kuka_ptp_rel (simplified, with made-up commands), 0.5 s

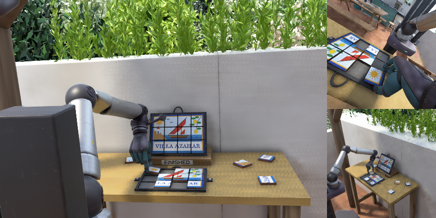R joints -19 52 -39 68 9 106 164, 510 -74 29, -6 -19 -98, -100 -2 6, 32, tips 15 13 124, 15 76 125, 6 45 63, -10 42 56, -22 42 51. Torso joints 532. Base. Camera -634 -350 500, 96 17 -20, 16 -98 -6

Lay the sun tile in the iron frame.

PTP_REL {A1 -2.40, A2 -0.57, A3 -1.30, A4 2.54, A5 -0.54, A6 -3.90, A7 3.22}
GRIP(17.9)
SET_thumb({thumb_x -0.6, thumb_y -20.8, thumb_z 4.1})
SET_index({index_x -2.1, index_y 19.8, index_z 4.9})
